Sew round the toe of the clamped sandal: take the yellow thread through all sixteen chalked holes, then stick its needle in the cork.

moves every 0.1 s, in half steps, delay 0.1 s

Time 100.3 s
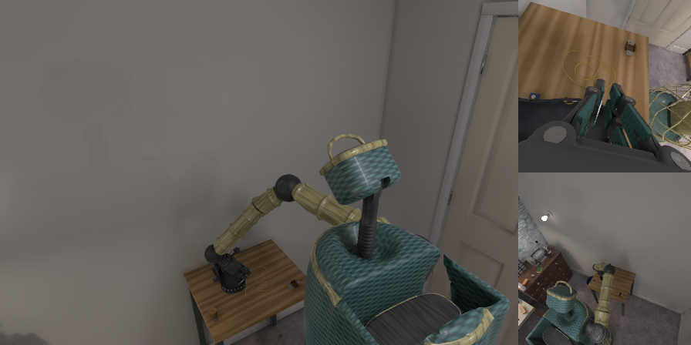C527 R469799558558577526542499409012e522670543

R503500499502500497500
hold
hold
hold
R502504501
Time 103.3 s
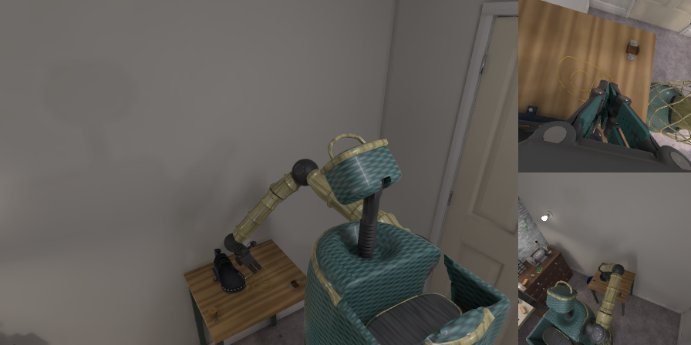C527 R483798565541589518542500409001e542659558

R502512501
R498506499
hold
hold
hold
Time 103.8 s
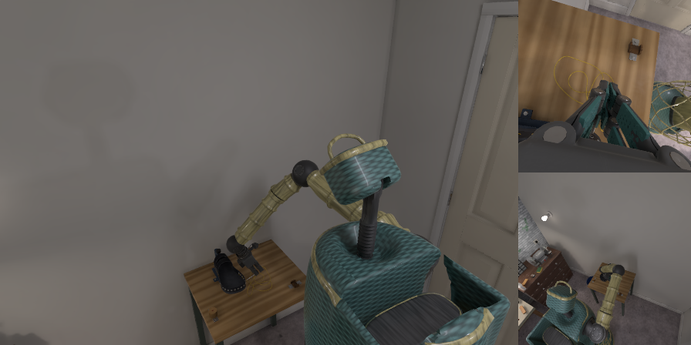C527 R484801565541589519542500409001e542660558

hold
hold
hold
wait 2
R500500500499500502500
R501502498497500505500
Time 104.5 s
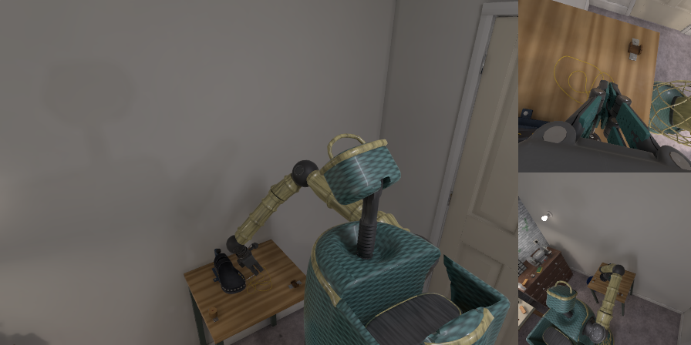C527 R484801565541589519542500409001e542660558

R499506497497500510500
R498510499494500513500
R497510501493500515500e530506520
R496510500493500515500e533510522
R497510498494500513500
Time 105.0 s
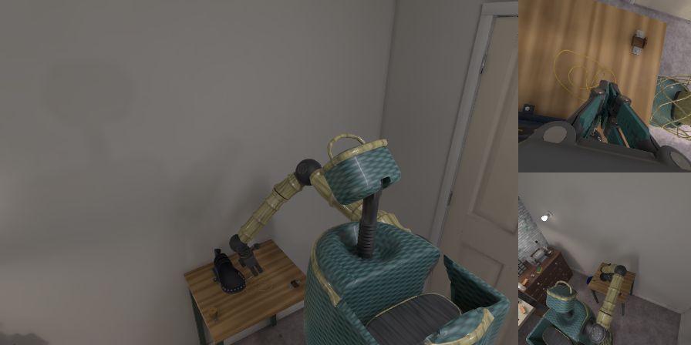C527 R483803565530594514542500409001e549661562

R496510495494500510500
R493506496495500509500
R490506497498500508500
R490506497498500508500
R491504495497500505500
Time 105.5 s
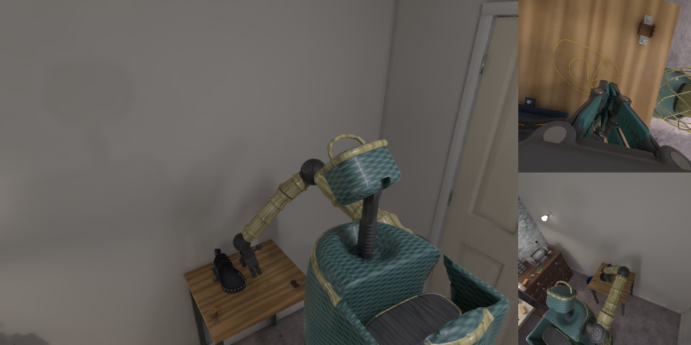C527 R481805564523597511542500409001e552663564

R490502497498500503500
R490502497
R490502497
R490500494
R490500494
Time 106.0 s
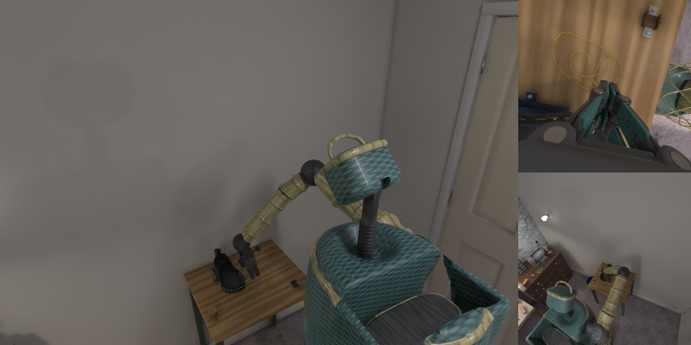C527 R479806563521597509542500409001e551664564

R491500495
R490502497
R489502495e497510501
R490500494
R491500495
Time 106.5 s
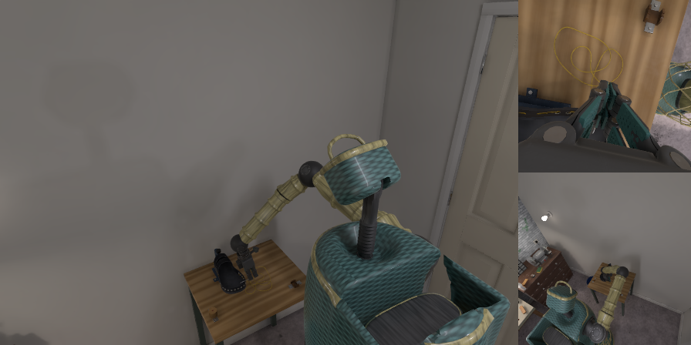C527 R476806562521597509542500409001e549665563

R491502495
hold
R498500499
hold
hold
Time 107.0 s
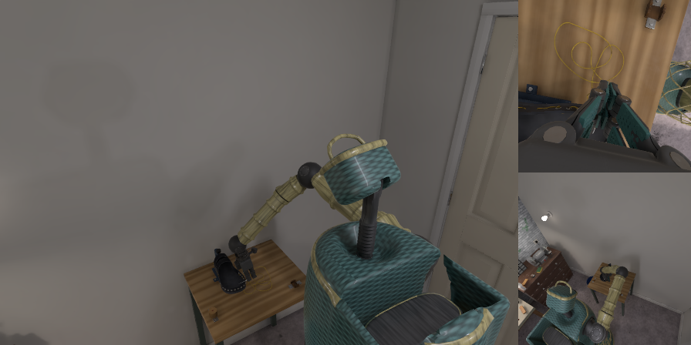C527 R475806561521597509542500409001e548666563

R500498500500500500510
R500500500500500500506
R500500500
hold
R500496500
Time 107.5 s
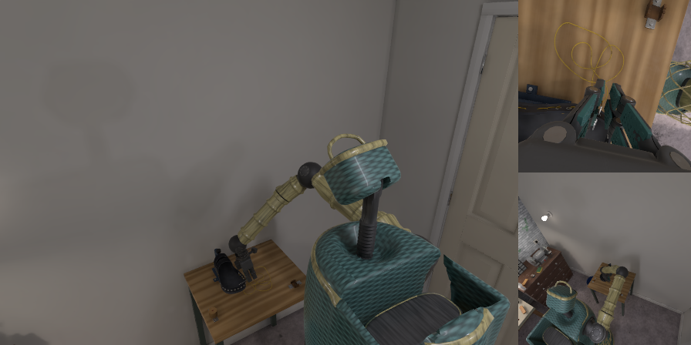C527 R475806561521597509542500409012e548665563

R500486500
R502476501
R503474499
R503476499
R500484500
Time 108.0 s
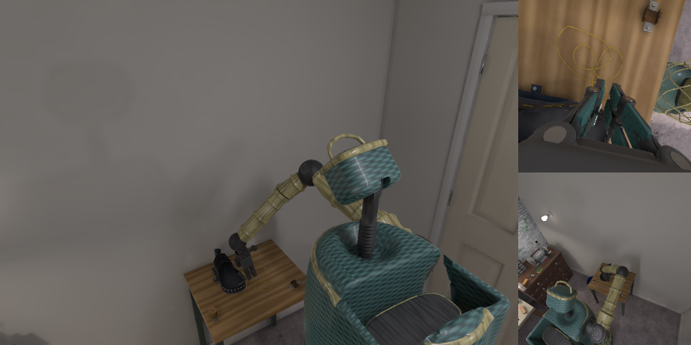C527 R475801561521597509542500409012e550661562

R500494500
hold
hold
hold
R491498495498500503500e509504505
R483498490495500511500e519506511
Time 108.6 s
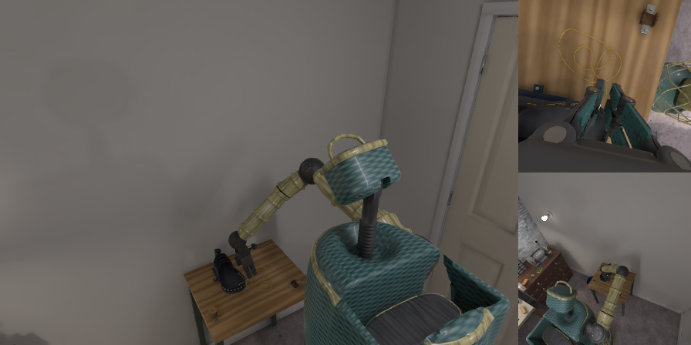C527 R475800561520598509542500409012e550661563

R467500485492500521500e523514516
R452498478488500528500
R445498476485502533500
R443500475484500535500e537530525
R454512479487500529500e535538524
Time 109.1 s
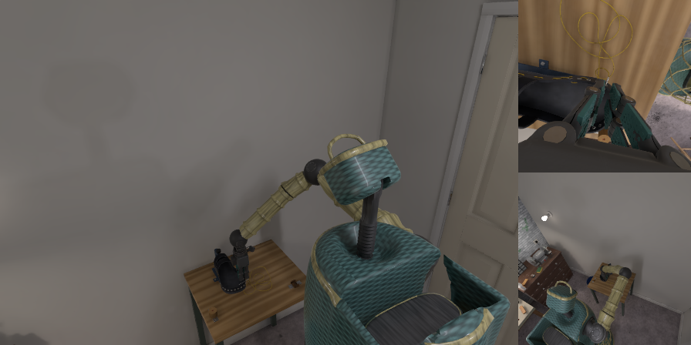C527 R461800554493600497542500409012e557666568

R469526486490500524500
R485534493
R496536500497500505500
R500526500
R503516499
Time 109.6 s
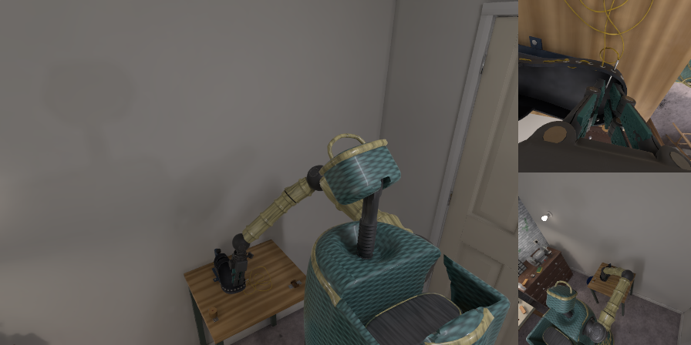C527 R459808553485599493542500409012e559674570

hold
R500500500
R500500500500500500488
hold
hold
hold
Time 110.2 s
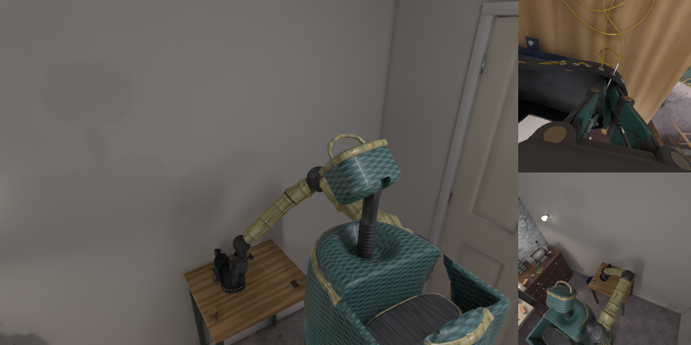C527 R459809553485599493542500409001e559674570

hold
hold
R498498499500500504500
R498496499495500511500
R498492499490500520500e551522524
R495490497488500528500e568530530
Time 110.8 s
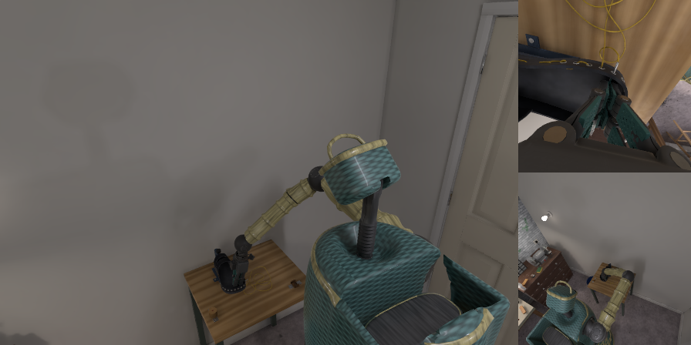C527 R458808553477597490542500409001e564676572

R490488497487500529500
R485490493486500527500
R478492489491500518500
R475494487
R473490486503500490500e455486485
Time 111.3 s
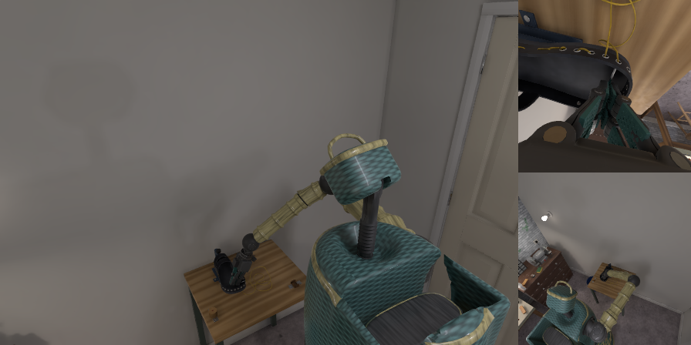C527 R454805551460590481542500409001e573683576

R475490487511500474500e423464469
R478488489516500465500e410450459
R486490492517500464500e410454455
R500496500516500465500e421462457
R516502505516500465500
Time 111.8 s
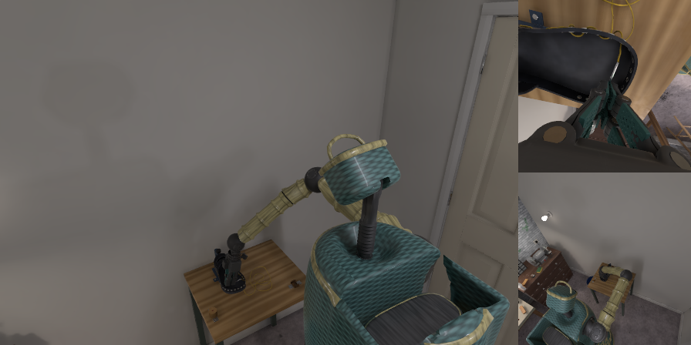C527 R450803549489599494542500409001e553673566

R529508510517500464500e443478463
R537514513516500465500e451490468
R530520511513500475500e461502476
R516520508508500484500
R510518503505500489500
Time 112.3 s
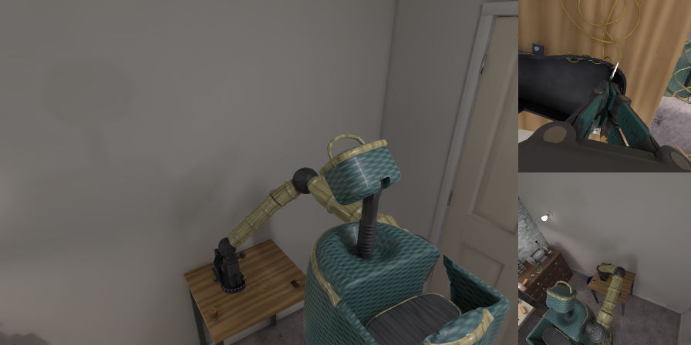C527 R457807552511599505542500409001e541671559

R503512502
hold
R501500498500500500510
R501500498500500500506
hold
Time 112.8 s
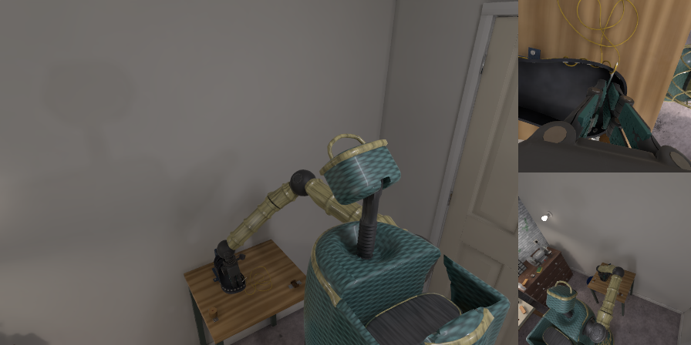C527 R457809552513599506542500409012e540672558

hold
R500498500
R502490501502500497500
R502482501504500493500
R504468500507500485500
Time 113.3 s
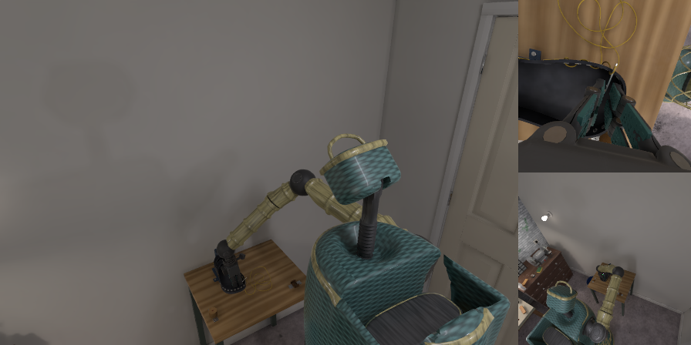C527 R457807552515599507542500409012e539671557

R511458502509500477500e474478477
R518464509513500471500
R526478511515500467500
R529484513516500465500
R529488513516500465500e456510464
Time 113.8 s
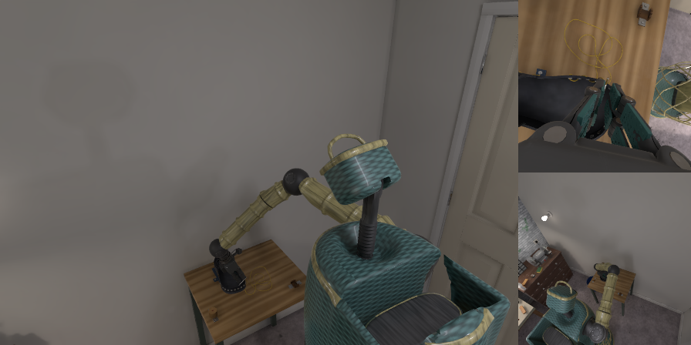C527 R464799555543588519542500409012e529666549

R529494513515500467500
R529500513513500471500
R522500511511500478500
R513500506507500485500
R508500502505500491500
